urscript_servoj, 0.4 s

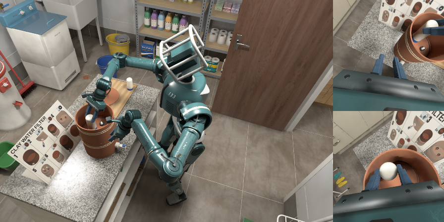R joints 91 31 -82 99 -110 71 41, 561 -43 1130, 50 29 -81, 50 -87 0, 46. L joints 94 51 -79 125 -108 80 55, 465 137 1152, 54 -20 -82, -35 -94 0, 26. Torso joints 471. Base. Camera 460 878 2116, -24 -64 -73, -95 30 5
servoj([1.5903, 0.5367, -1.4298, 1.7197, -1.9234, 1.2341, 0.7073]) # right
rq_move(149) # right
servoj([1.6450, 0.8927, -1.3773, 2.1857, -1.8826, 1.3904, 0.9576]) # left
rq_move(194) # left
set_torso([0.471])
set_base([0.000, 0.000, 0.0000])

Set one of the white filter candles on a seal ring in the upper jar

servoj([1.5446, 0.5433, -1.4504, 1.7235, -1.9642, 1.1950, 0.7098]) # right
rq_move(171) # right
set_base([0.000, 0.000, -0.0001])
